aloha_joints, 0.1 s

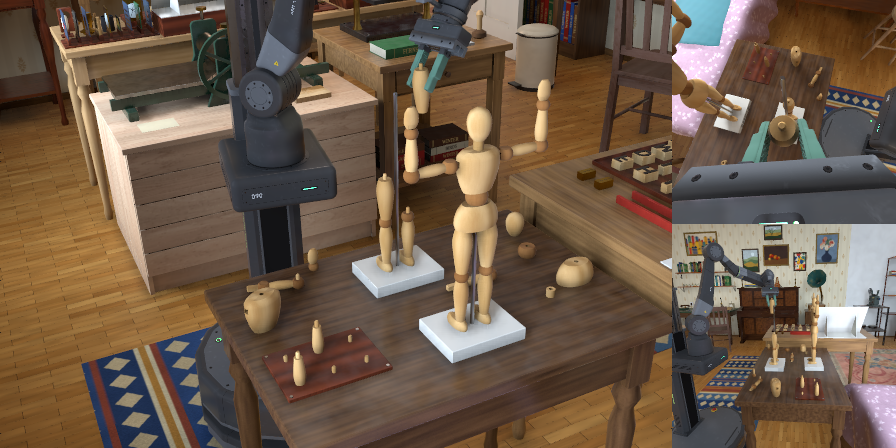R joints -53 26 82 -32 88 119, 457 244 1150, 29 -50 -81, -86 -50 1, 34. Torso joints 466. Base. Camera 1894 -256 1638, -87 19 -46, 24 97 -5
[-0.930, 0.458, 1.425, -0.559, 1.541, 2.072, 0.31, 0.466, 0.000, 0.000, 0.000]

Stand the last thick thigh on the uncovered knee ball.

[-0.920, 0.530, 1.517, -0.593, 1.401, 2.162, 0.28, 0.466, 0.000, 0.000, 0.000]
